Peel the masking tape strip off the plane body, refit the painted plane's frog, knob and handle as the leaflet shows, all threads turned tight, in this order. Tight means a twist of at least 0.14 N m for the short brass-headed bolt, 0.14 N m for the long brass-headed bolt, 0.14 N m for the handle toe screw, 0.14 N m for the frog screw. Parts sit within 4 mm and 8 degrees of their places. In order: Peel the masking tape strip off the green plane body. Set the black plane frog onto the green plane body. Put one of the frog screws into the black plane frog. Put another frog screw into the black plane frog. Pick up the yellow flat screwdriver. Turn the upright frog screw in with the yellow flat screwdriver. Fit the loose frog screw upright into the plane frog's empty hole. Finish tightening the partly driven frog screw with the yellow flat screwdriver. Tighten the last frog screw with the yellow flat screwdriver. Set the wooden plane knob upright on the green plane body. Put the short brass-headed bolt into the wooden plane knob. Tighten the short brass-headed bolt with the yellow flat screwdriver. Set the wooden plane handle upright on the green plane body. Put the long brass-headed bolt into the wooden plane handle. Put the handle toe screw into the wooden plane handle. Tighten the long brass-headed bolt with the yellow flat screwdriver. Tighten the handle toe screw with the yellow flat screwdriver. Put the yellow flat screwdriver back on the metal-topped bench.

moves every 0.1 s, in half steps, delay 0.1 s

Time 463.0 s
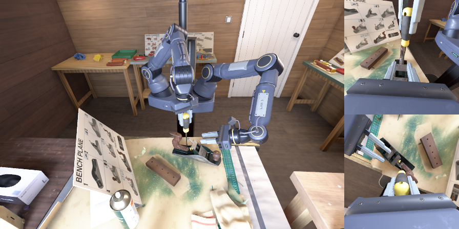C536 R509618391504600498415503447031e501538468 L527634383413538531534500594030e603567424

R499498502494384502500
R499496502494382502500e468488491
R499498502494384502500
R501498502492386502500
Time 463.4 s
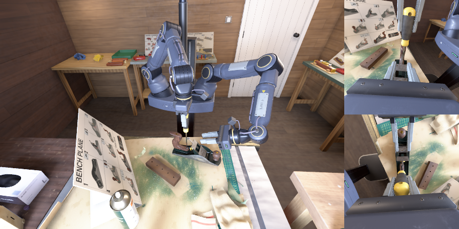C536 R508618391505600498482499402031e494535467 L527634383413538531534500594030e603567424

R499498502492384502500e466490489
R499498504494384502500
R499500504494390502500
R499504502496430501500
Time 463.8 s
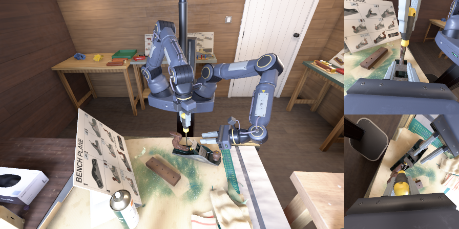C536 R509618391505600497560495420031e487533465 L527634383413538531534500594030e603567424

R497508503
R499506502500496500500
hold
hold
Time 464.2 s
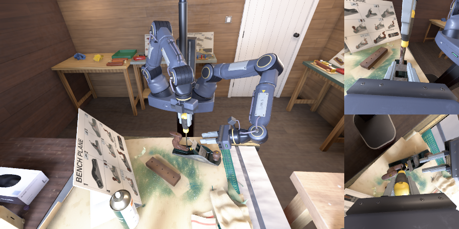C536 R509618391505600497582494442031e484533464 L527634383413538531534500594030e603567424

R499504504502548499500e522506504
R499504504503594497500
R499504504506616498500e543512510
R499504502508618498500
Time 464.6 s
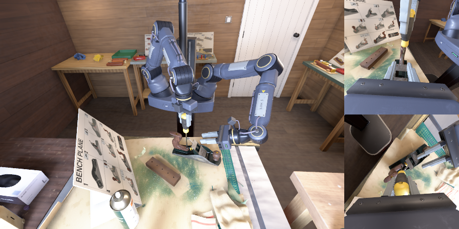C536 R509618391505600497560495420031e487533465 L527634383413538531534500594030e603567424

R499504504508618498500
R499504504505620496500e542516506
R500504506505620496500
R501504504508620498500
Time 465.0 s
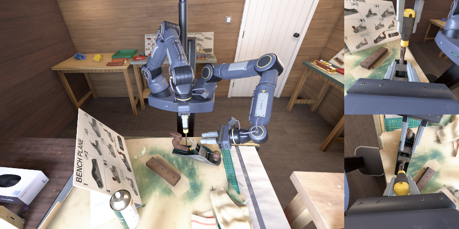C536 R508618391504600497482498402031e494535467 L527634383413538531534500594030e603567424

R501504504508620498500e538524501
R499504504507620496500
R500504506507622496500
R500504506508620498500e535528500
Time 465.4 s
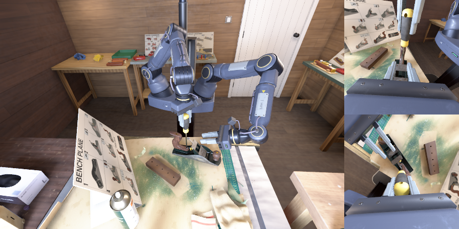C536 R509618391504600497415502447031e501539469 L527634383413538531534500594030e603567424

R500504506508620498500
R500504506510620497500
R500504506510620497500e530530495
R498504507510620497500
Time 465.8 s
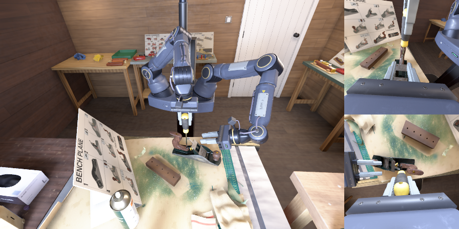C536 R509618391504600497404505527031e507543470 L527634383413538531534500594030e603567424

R500504508510620497500
R500504508510612497500e523530493
R500504508508572498500e517524493
Re508514491
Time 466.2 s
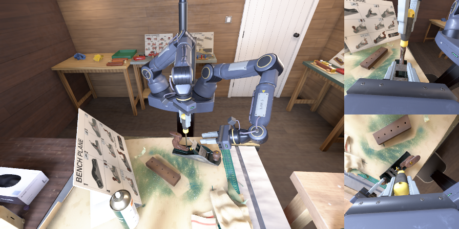C536 R508618391505600497454505589031e513547470 L527634383413538531534500594030e603567424

hold
R500504508506502498500
hold
R500500508
R500496508506494498500
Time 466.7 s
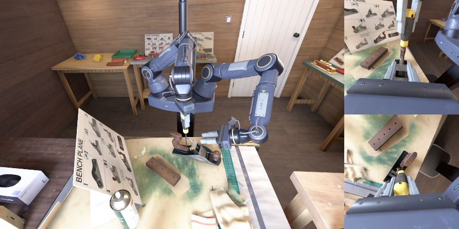C536 R508618391505600497466505594031e514548471 L527634383413538531534500594030e603567424

R501496510504460499500
R500496513502424501500
R497496505496404501500e480484496
R496496501496400499500
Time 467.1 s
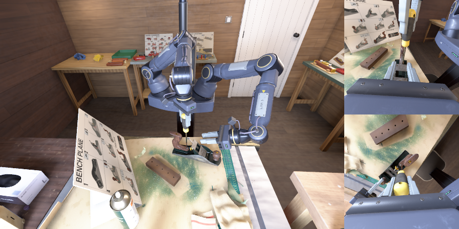C536 R509618392505600499442503581031e512546470 L527634383413538531534500594030e603567424

R496498501496398499500
R494498502496398499500e472482491
R494500500495400497500
R495500497495406497500
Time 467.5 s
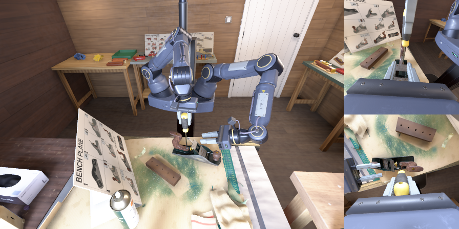C536 R508618392505600500403505523031e506542469 L527634383413538531534500594030e603567424

R498500499497438497500e483496491
hold
R499498504500496500500
hold
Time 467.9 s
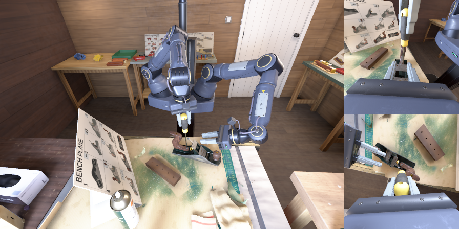C536 R508618391507600501403507478031e503541467 L527634383413538531534500594030e603567424

hold
R498500501
hold
hold
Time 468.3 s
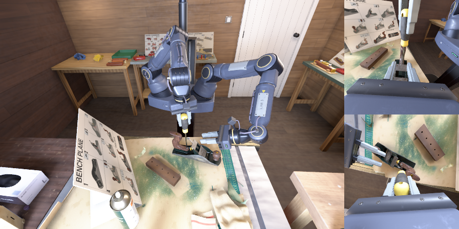C536 R508618391507600501403507477031e503541467 L527634383413538531534500594030e603567424

R499502502
R498500501498502501500
R499500498500504500500
R499500498500506500500
R498500499
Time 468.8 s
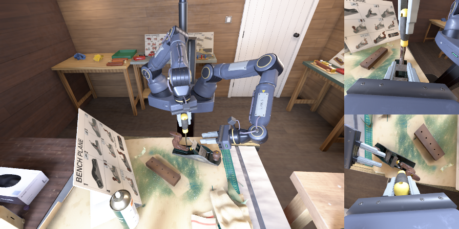C536 R508618391507600502402507479031e503541466 L527634383413538531534500594030e603567424

R498500499498504499500
R499500498498506499500
R499498496498506501500
R499498496496506501500
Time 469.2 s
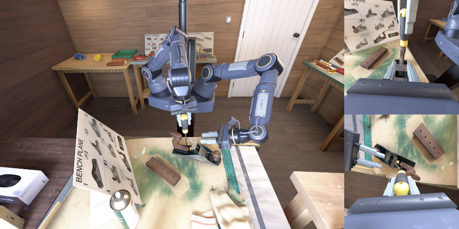C536 R508618390507600503402507483031e502542466 L527634383413538531534500594030e603567424

hold
R500498500498506499500
R500498500500518500500
R498498501500530500500
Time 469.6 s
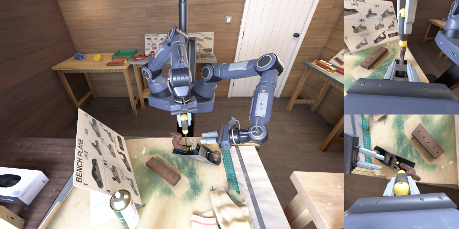C536 R508618390506600502401507487031e503542466 L527634383413538531534500594030e603567424

R499498502500534500500
R499500504502536499500
R499500504502538499500
R499500504502536499500
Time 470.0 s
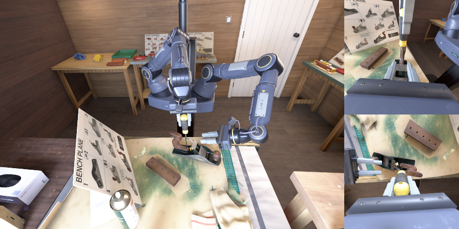C536 R508618390507600501401506512031e504543466 L527634383413538531534500594030e603567424

R499500504502536499500
R499500504502534499500
R499500504502522499500
hold
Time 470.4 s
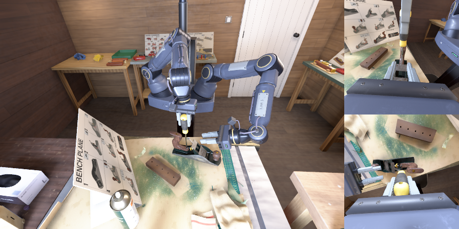C536 R508618390507600501407506536031e505543466 L527634383413538531534500594030e603567424

hold
R499496502500500500500
R499496504500494500500
R498496509498458499500
R498496513496420499500
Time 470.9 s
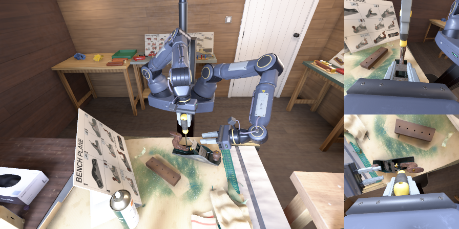C536 R508618390507600501406506534031e506544467 L527634383413538531534500594030e603567424

R497498509493400498500e477482499
R495500506493404498500e477488494
R497502503498440499500
R497498503498474499500
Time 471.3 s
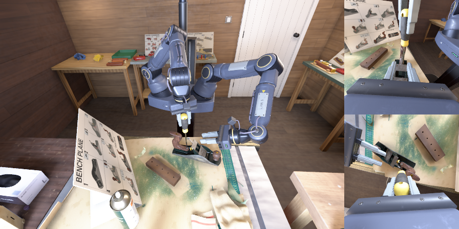C536 R507618391507600502405507469031e501540467 L527634383413538531534500594030e603567424

R499498502
hold
hold
hold
R499498502
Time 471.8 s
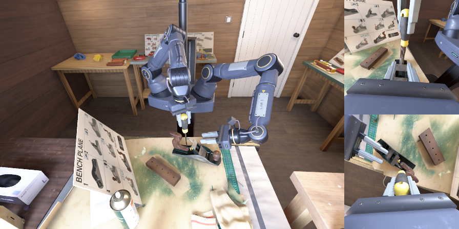C536 R507619391508600501407508465031e500539466 L527634383413538531534500594030e603567424

R498498501
R498500501
hold
R500500500500500500500
R500500500500502500500
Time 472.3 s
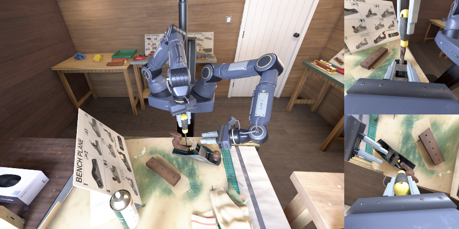C536 R507619391507600502407508465031e500540466 L527634383413538531534500594030e603567424

R499500498500504500500
R498500499500506500500
R498500499498506501500
R498500499498504499500
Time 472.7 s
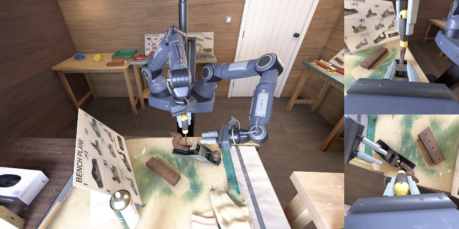C536 R508619390507600503406508468031e500541465 L527634383413538531534500594030e603567424

R499498498498504499500
R499498496498506501500
R501500496496506501500
R499500496496504499500
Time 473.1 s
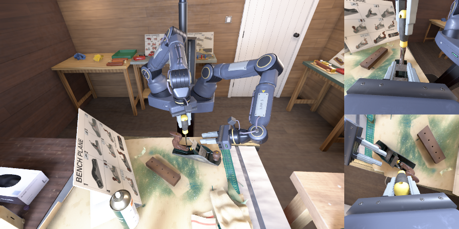C536 R508619390507600504405508471031e500541464 L527634383413538531534500594030e603567424

R498500499496512499500
R498498499498524499500
R500498500498534501500
R500500500498536501500
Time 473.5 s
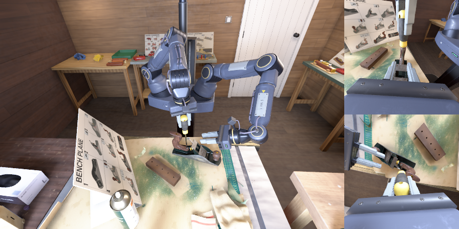C536 R507619390508600504402508482031e500542464 L527634383413538531534500594030e603567424

R501500502498536501500
R499498502498538501500
R499498502498538501500
R498500501500538500500
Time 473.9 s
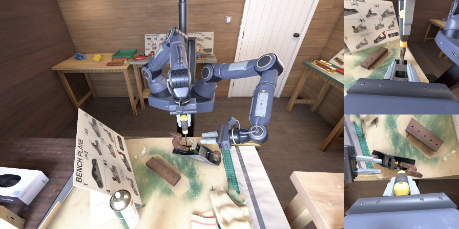C536 R508619390507600503401507509031e502542465 L527634383413538531534500594030e603567424

R500500500500536500500
R500498500500536500500
R500498500498530499500
hold
